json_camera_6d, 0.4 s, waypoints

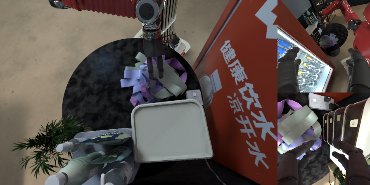R 67 -88 581, 15 68 71, 2 72 -69, 48, tips 19 -33 147, 18 32 147, -18 31 147, -18 -32 147. L 422 -634 346, -48 75 45, -44 -66 61, 126, tips 18 74 147, 18 -74 147, -18 -74 147, -18 74 147. Camera 1557, -12 -26 -96
{"right": {"position": [0.067, -0.088, 0.581], "rotation": [0.988, -0.120, -0.093, 0.022, 0.720, -0.693], "gripper": 0.048, "thumb": [0.019, -0.033, 0.147], "index": [0.018, 0.032, 0.147], "middle": [-0.018, 0.031, 0.147], "ring": [-0.018, -0.032, 0.147]}, "left": {"position": [0.422, -0.634, 0.346], "rotation": [-0.755, -0.094, -0.649, -0.443, -0.657, 0.610], "gripper": 0.126, "thumb": [0.018, 0.074, 0.147], "index": [0.018, -0.074, 0.147], "middle": [-0.018, -0.074, 0.147], "ring": [-0.018, 0.074, 0.147]}}

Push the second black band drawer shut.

{"right": {"position": [0.065, -0.099, 0.572], "rotation": [0.989, -0.119, -0.092, 0.028, 0.746, -0.665], "gripper": 0.050, "thumb": [0.019, -0.033, 0.147], "index": [0.018, 0.033, 0.147], "middle": [-0.018, 0.033, 0.147], "ring": [-0.018, -0.033, 0.147]}, "left": {"position": [0.423, -0.633, 0.346], "rotation": [-0.755, -0.094, -0.649, -0.443, -0.656, 0.611], "gripper": 0.126, "thumb": [0.018, 0.074, 0.147], "index": [0.018, -0.074, 0.147], "middle": [-0.018, -0.074, 0.147], "ring": [-0.018, 0.074, 0.147]}}
